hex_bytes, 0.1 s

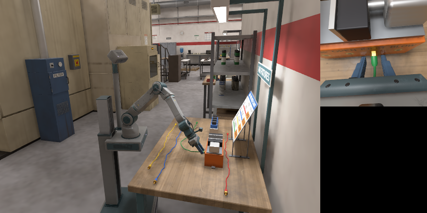R 278 741 1388, 55 82 -16, -28 0 -96, 36. Base. Camera 800, -1 28 96, 100 3 0

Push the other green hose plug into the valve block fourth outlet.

8087FF7F2800800800AD3800800800
